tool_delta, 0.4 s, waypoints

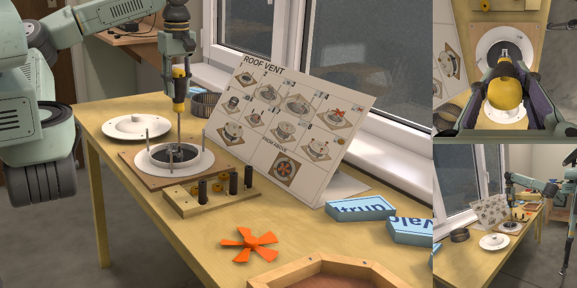R -98 336 1124, 0 100 0, -86 0 -51, 35. Base. Camera 568, 0 40 92, 100 -1 0

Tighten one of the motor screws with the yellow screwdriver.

R501501500500500398491 B500500500
